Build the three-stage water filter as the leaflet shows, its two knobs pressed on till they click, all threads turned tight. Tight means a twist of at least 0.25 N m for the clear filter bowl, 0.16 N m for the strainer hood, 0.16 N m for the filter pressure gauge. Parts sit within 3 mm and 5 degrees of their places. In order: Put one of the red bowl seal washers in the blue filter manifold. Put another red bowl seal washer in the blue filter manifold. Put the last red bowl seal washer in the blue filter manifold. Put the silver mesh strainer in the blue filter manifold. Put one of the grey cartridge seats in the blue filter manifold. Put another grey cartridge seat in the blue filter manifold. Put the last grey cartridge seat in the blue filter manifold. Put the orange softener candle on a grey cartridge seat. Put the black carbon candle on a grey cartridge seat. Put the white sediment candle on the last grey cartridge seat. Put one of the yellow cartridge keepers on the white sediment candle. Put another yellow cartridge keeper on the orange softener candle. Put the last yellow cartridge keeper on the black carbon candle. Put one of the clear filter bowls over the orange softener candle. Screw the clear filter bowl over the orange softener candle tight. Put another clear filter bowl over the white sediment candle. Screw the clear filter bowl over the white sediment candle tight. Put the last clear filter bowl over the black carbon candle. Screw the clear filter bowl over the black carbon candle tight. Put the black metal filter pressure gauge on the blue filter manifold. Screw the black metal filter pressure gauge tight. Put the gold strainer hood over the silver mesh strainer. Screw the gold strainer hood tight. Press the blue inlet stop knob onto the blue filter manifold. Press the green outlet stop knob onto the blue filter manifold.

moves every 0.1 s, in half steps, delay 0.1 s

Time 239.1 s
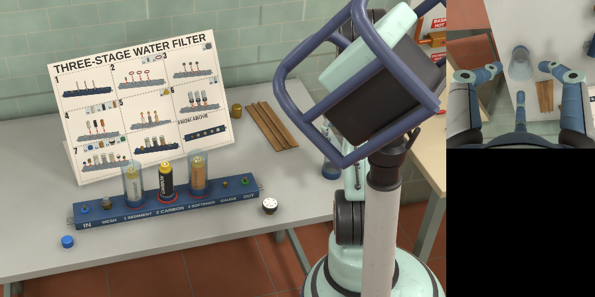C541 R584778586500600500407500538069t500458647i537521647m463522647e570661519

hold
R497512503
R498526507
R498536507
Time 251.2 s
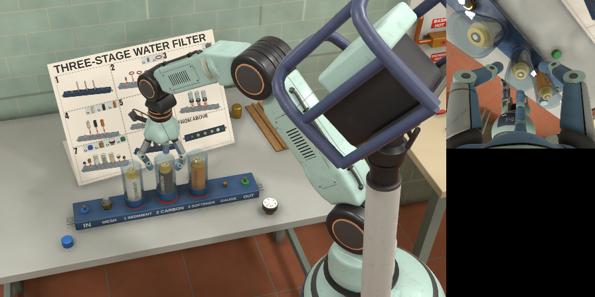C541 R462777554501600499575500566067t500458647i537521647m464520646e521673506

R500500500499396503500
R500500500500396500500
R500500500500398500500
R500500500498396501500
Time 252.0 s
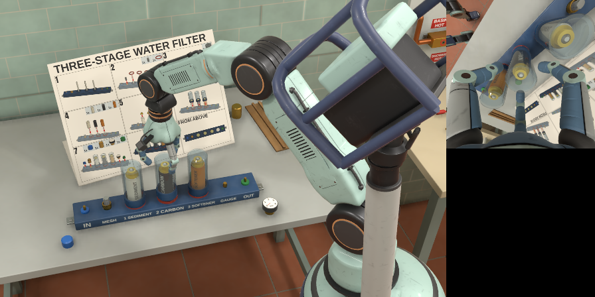C541 R462777554501600500434500575067t500458647i536521647m464520646e521673506

R500500500498396501500
R500500500498396501500
R500500500500396500500
R500502500500396500500
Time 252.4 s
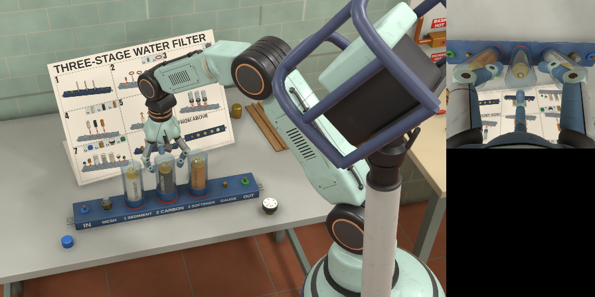C541 R462777555501600499400501505067t500458647i536521647m464520646e521673506

R500500500498396501500
R500500500498396501500
R500500500501396502500
R500500500501394502500
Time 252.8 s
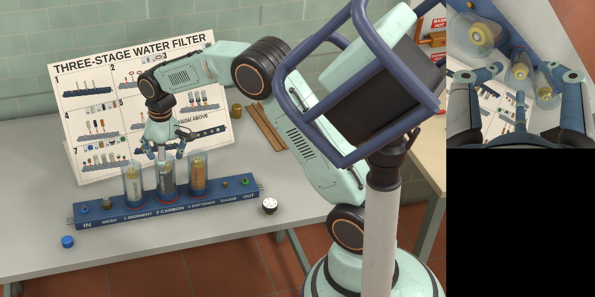C541 R462777555501600499425500433067t500458647i536521647m464520646e521673506

R500500500498396501500
R500500500498396501500
R500500500500396500500
R500500500500396500500
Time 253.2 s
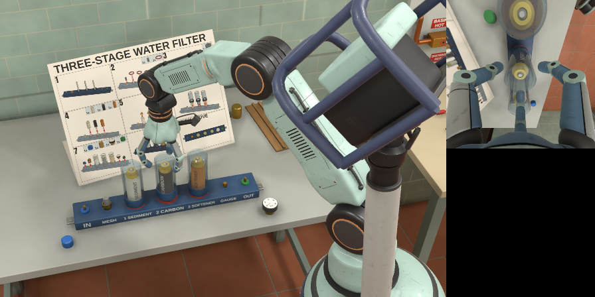C541 R462777555500600499496499400067t500458647i536521647m464520646e521673506

R500500500500396500500
R500500500498404501500
R500500500498440501500
R500500500500478500500
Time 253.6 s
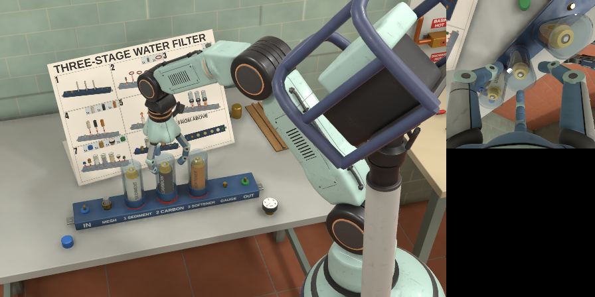C541 R462777554501600499563499422067t500458647i536521647m464520646e521673506

hold
hold
R500500500501502502500t500505500i495498500m504498500
hold
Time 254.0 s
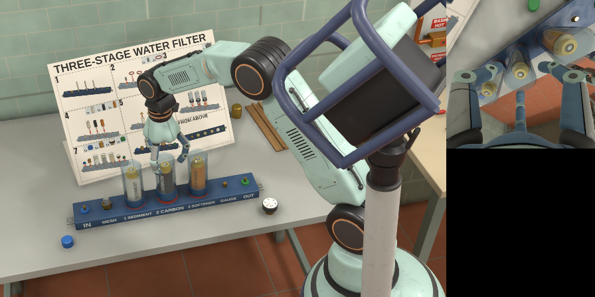C541 R462777554501600500566499425067t500459647i536521647m464520646e521673506

R503500501500502500500t500505500m504498500
R501500502500504500500t500505500i496497500m504498500
R500500500500508500500t500505500i496497500m504498500
R500500500500518500500t500505500i496497500m504498500
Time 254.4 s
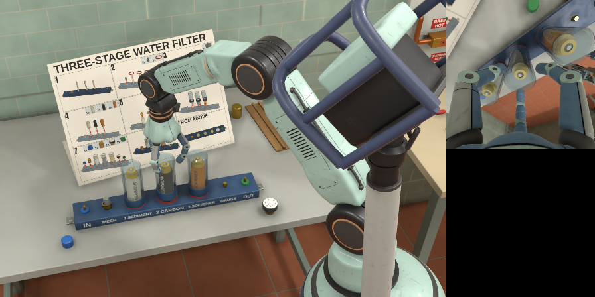C541 R462777555500600500564500423055t500465647i531518647m469518646e521673506

R500500500500550500500t500500499i495498500m504498500
R500500500500584500500t500502500i499500500m500499500
R500500500500600500500t500508498i492496497m507495498
R500502500500604500500t500514496i485492494m514491495
